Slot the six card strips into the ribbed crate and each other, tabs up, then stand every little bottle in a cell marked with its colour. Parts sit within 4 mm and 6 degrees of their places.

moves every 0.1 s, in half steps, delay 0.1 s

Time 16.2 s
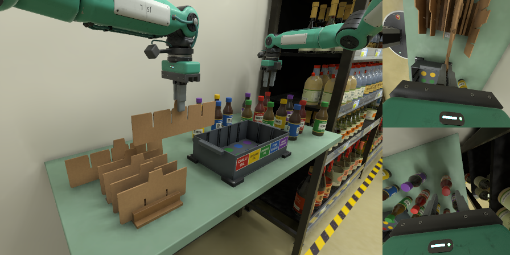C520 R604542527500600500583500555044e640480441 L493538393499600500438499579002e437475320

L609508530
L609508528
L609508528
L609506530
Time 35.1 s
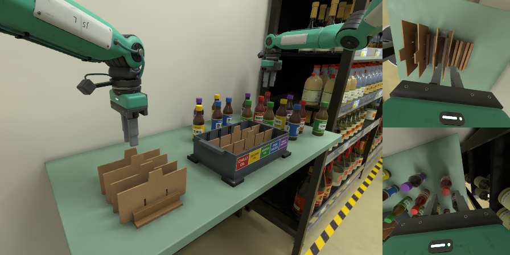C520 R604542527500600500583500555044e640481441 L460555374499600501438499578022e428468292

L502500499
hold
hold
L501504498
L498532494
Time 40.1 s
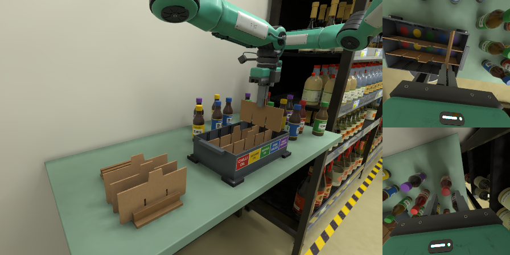C520 R604542527500600500583500555044e640481441 L560544430499600500579501562002e490470373

L499508498
L499518498499500498500
L499526496
L497534497
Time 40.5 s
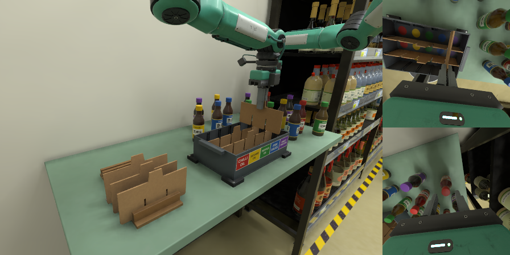C520 R604542527500600500583500555044e640481441 L560547430500600500579500562002e490471373

L499550496
L499566498
L501574496
L501572496
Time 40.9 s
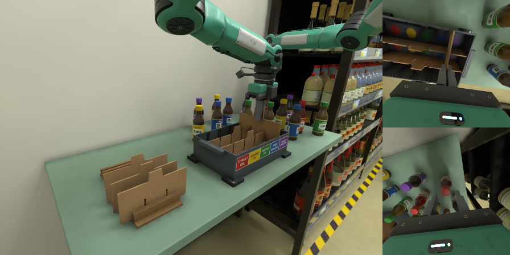C520 R604542527500600500583500555044e640481441 L560558430500600500579500562002e493476371

L499552496
L499526498
L499508498
hold
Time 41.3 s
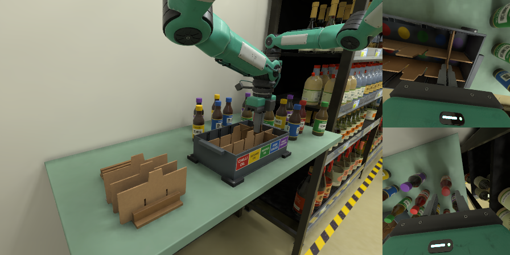C520 R604542527500600500583500555044e640481441 L560568430500600500579500562002e497481370

hold
hold
L499502496500500500520
hold
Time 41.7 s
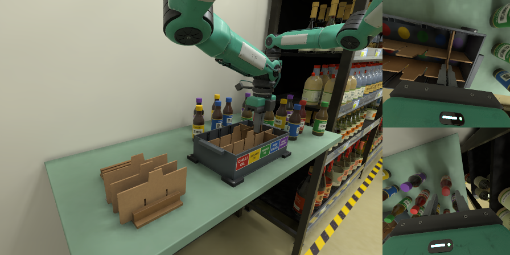C520 R604542527500600500583500555044e640481441 L560568430500600500579500562006e497481370

hold
hold
L499480498
L499452498
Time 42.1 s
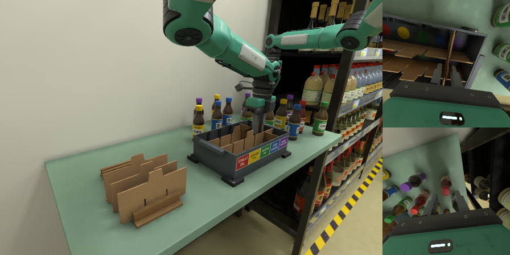C520 R604542527500600500583500555044e640481441 L560568430500600500579500562022e497481370

L492426494500496500500
L478410484500490500500
L455420470500480500500e434472491
L434452453500470500500e420490470
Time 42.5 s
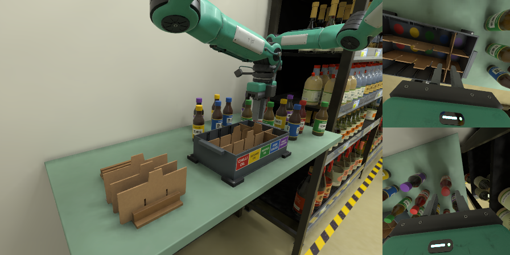C520 R604542527500600500583500555044e640481441 L557553428500600500576500565022e490475371

L420482443500462500500
L415498440500460500500
L417504441498460501500
L418506443498462501500
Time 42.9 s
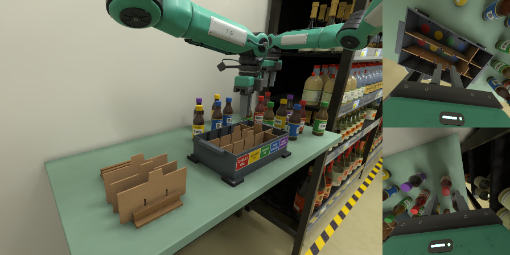C520 R604542527500600500583500555044e640480441 L541549417500600501556500583022e472474363

L418506443500462500500
L416506442500460500500
L417506441500460500500
L417506441500460500500
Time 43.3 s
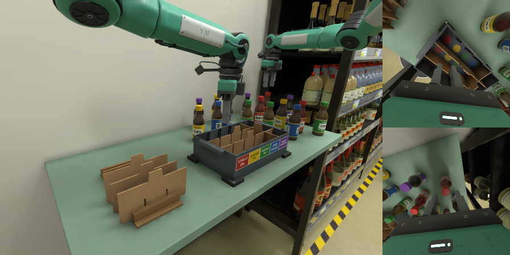C520 R604542527500600500583500555044e640480441 L524551406500600501530500595022e457475349

L417506441500462500500
L416506442498462501500
L416506442498460501500
L416506444500460500500
